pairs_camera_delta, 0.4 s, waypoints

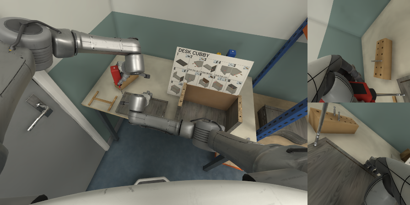R -67 30 902, -1 58 81, 26 -78 56, 104, tips 6 -37 116, 25 137 118, 6 136 118, -12 136 116. L -191 -129 791, -52 55 65, 20 82 -54, 35, tips 14 -23 134, 25 -75 136, 6 -75 135, -11 -75 131. Base. Head -5 56. Camera 1572, 0 -56 -83

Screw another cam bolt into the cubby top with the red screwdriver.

R: position x=+1 y=+1 z=+2 rotation rx=+0.8 ry=+0.2 rz=-0.1 thumb thumb_x=-2 thumb_y=+7 thumb_z=+5 index index_x=+0 index_y=-1 index_z=+1 middle middle_x=+0 middle_y=-1 middle_z=+1 ring ring_x=+0 ring_y=-1 ring_z=+1 | L: position x=-1 y=+0 z=+1 grip=-15 thumb thumb_x=+2 thumb_y=-50 thumb_z=-22 index index_x=-2 index_y=+27 index_z=-9 middle middle_x=+0 middle_y=+14 middle_z=-5 ring ring_x=+0 ring_y=+8 ring_z=-3
